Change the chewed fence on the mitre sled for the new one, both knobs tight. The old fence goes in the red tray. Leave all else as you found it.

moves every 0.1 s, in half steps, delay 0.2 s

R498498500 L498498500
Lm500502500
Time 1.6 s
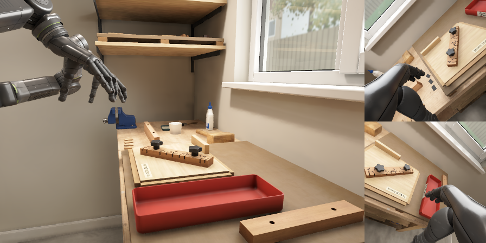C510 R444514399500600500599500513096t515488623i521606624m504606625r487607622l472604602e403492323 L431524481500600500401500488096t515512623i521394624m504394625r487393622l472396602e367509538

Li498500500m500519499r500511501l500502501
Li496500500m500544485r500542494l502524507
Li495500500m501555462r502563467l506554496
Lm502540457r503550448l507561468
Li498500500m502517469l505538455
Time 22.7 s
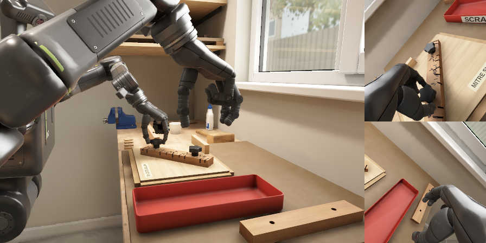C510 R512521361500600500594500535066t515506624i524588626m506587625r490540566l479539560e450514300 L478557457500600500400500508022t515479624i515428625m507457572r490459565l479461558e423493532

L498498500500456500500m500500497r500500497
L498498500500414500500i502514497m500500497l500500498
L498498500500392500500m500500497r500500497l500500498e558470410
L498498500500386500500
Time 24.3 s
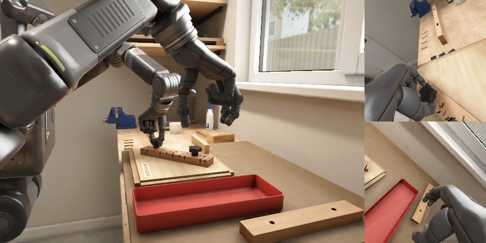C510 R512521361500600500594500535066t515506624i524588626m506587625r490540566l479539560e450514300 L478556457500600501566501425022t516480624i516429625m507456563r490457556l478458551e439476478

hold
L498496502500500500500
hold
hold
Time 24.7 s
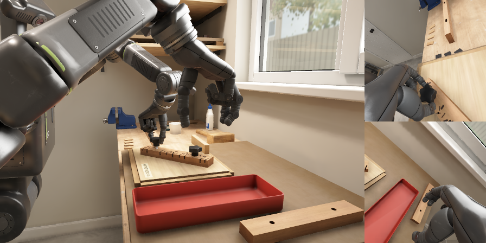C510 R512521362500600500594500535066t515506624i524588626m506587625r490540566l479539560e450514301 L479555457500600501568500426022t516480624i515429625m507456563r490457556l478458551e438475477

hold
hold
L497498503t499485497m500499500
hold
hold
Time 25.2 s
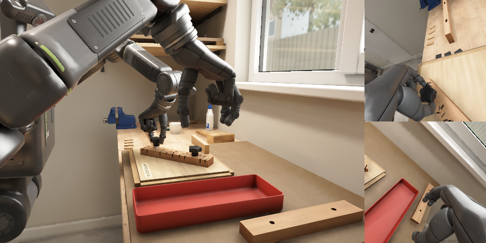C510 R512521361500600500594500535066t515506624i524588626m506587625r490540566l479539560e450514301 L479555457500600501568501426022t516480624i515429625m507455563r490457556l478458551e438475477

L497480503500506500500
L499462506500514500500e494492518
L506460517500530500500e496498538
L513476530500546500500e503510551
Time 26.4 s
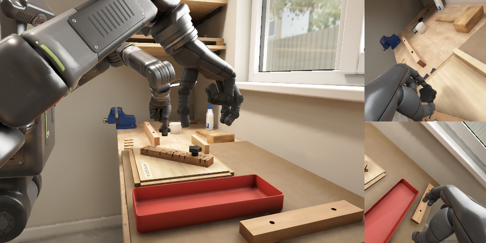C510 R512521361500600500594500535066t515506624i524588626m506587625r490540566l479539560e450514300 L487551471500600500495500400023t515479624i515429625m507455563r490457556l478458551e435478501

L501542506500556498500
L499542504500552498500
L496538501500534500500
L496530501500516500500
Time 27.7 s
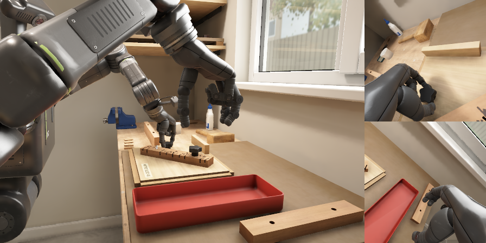C510 R512521361500600500594500535066t515506624i524588626m506587625r490540566l479539560e450514300 L487563473500600500451500413024t515480624i515428626m507455563r490457556l478458551e434483511

L498488502t500502500i500498500
L498476502t500505500i500494500m500501502r500501501l500501501
L498458500500506500500t500504500m500501505r500501502
L496444501500528500500m500500506r500502506l501502505e469468517
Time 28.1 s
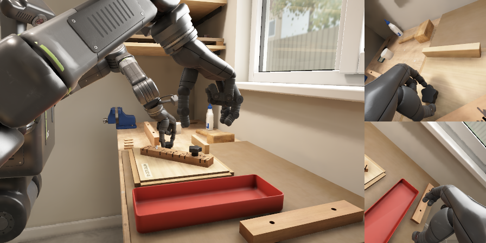C510 R512521361500600500594500535066t515506624i524588626m506587625r490540566l479539560e450514300 L488560473500600500451500413030t515484624i515423626m507455564r490458556l478459551e434482511

L498438498500550500500m500500506r500501505l500501504
L506442489500562498500m500500505
L517454474500564498500m500501505r500500502l501502503
L526474461500564500500r500500502l501501503
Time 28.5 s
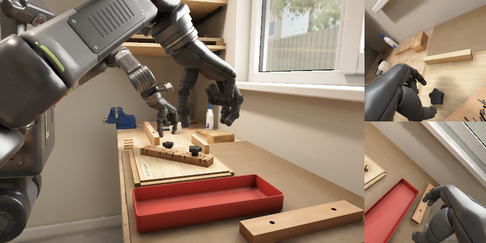C510 R512521361500600500594500535066t515506624i524588626m506587625r490540566l479539560e450514300 L488550472500600500428500430033t515486624i515421625m507456571r490459561l478460555e427477517

L534490452500566500500r500500502e504512507
L536498447500566500500r500500502
L535498445500564500500r500500502l500500501
L534498448498564500500r500500502l500500501
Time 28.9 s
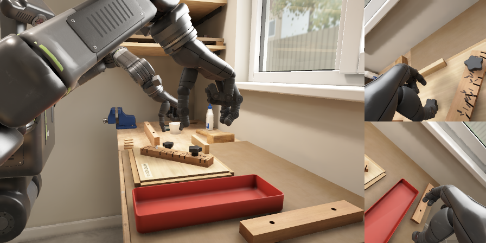C510 R513521361500600500594500535066t515506624i524588626m506587625r490540566l479539560e450514300 L495547461500600501403500474032t515486624i515421626m507456574r490459564l479461558e427479519

L536498447498564498500
L536500449498564498500e521530495
L536500447500564498500e528532486
L534498448500564498500
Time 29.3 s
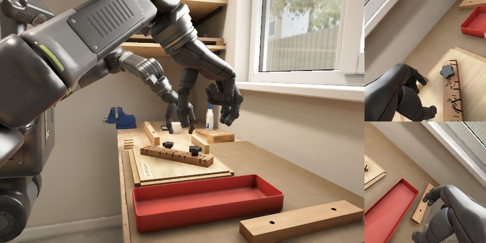C510 R512521361500600500594500535066t515506624i524588626m506587625r490540566l479539560e450514300 L502547451500600500401500513032t515486624i515421626m507456574r490459566l479461559e431486519

L532498448500562498500
L529498455500556500500
L523498464500546500500
L512498481498528498500
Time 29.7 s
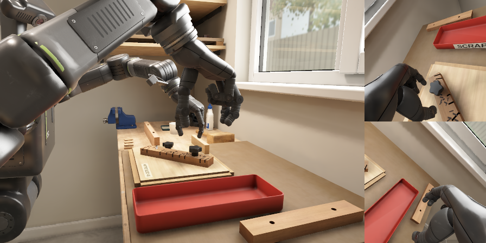C510 R513521361500600500594500535066t515506624i524588626m506587625r490540566l479539560e450514300 L510547440500600500417500556032t515486624i515421626m507456574r490459566l479461559e438494515

L503498493
hold
hold
hold
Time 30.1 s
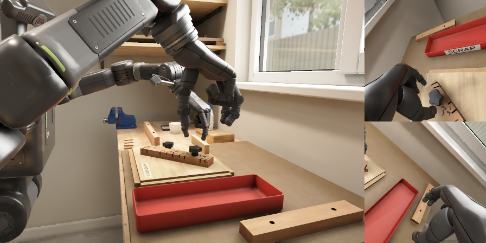C510 R512521361500600500594500535066t515506624i524588626m506587625r490540566l479539560e450514300 L511547438500600499422501563032t515486624i515421625m507456574r490459566l479461559e440498513

L498520502502500500500
L498540502
L498552500e506518499
L498546502500500500500
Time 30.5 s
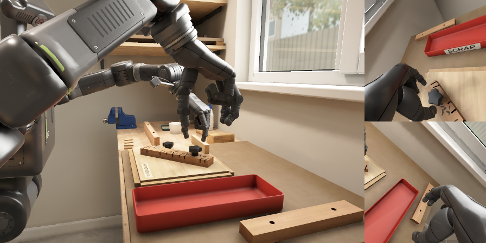C510 R513521361500600500594500535066t515506624i524588626m506587625r490540566l479539560e450514300 L511552438500600500422500563032t515486624i515421626m507456574r490459566l479461559e440500513

L496528501
hold
hold
hold
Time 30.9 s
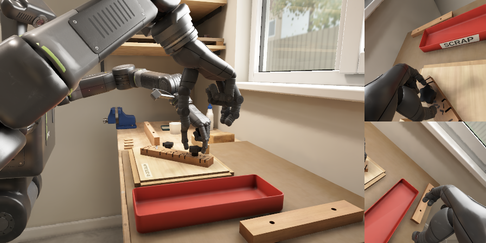C510 R513521361500600500594500535066t515506624i524588626m506587625r490540566l479539560e450515301 L511558438500600500422500563032t515486624i515421625m507456574r490459566l479461559e441502513

hold
Lt500497500i500503500
Lt500495500i500505500
Lt500495500i500505500
Lt500496500i500505500
Lt500496500i500505500
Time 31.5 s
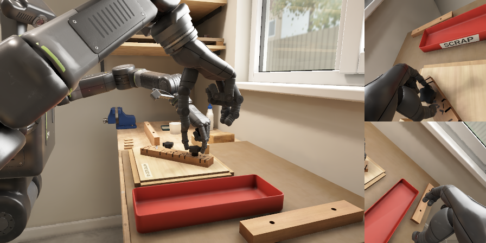C510 R513521361500600500594500535066t515506624i524588626m506587625r490540566l479539560e450515301 L511558438500600500422500563026t515482624i515426626m507456574r490459566l479461559e441502513

Lt500499500i500505500
Lt500496499i500505499
Lt501488498i502513497m500500498r500500498l500499498
Lt502479495i503520494m500500497r500500497l501500497
Lt502477494i503522493m500500497l501499497
L496496501500494500500t502477494i503523493m500500497r500500497l501499498
L498496500500468500500m500500497r500500497l501499498
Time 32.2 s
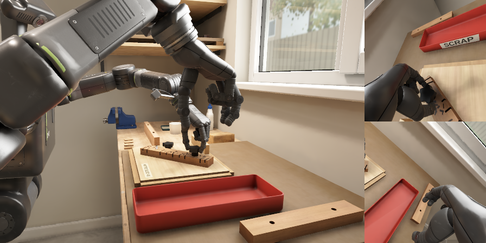C510 R513521361500600500594500535066t515506624i524588626m506587625r490540566l479539560e450515301 L511558438500600500422500563022t515479624i516429625m507456571r490459563l479461557e441502513

L498496500500438500500m500500497l500500498e503468477
L496498501500418500500t502481496i501518495m500500497r500500497l500500498e512488471
L498498500500400500500t502489498i500511497m500500497l500500498
L498498502500388500500m500500497r500499497l500499498
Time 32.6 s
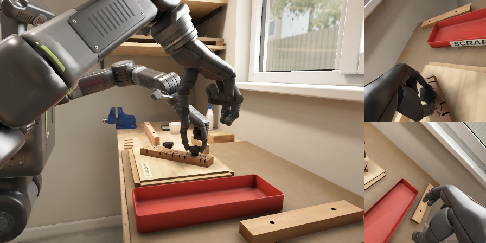C510 R512520361500600500594500535066t515506624i524588626m506587625r490540566l479539560e450514300 L511558438500600500405500532021t514479624i516429625m507456568r490459560l479460554e441498510

L498496502500380500500t503486498i501515497m500500497l500499498e530500414
Re502504500 L498496502500394498500t502485497e534534421
L497498503500436500500t502489498i501511498m500499498r499499498l500499499
Lt502486497i502513497
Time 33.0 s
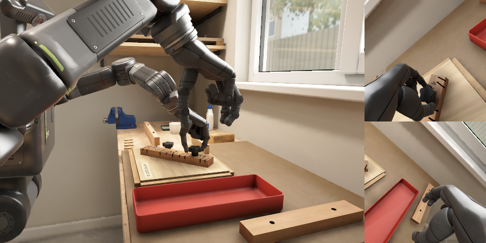C510 R512521361500600500594500535066t515506624i524588626m506587625r490540566l479539560e450515301 L511557438500600500410500457022t515480624i515429625m507456564r491459557l479459552e447499496

L495498503502496500500t502489498i501510498r499499499
hold
L496498501500500500500t501488498i501512498r500499500
Lt500487498i501513497
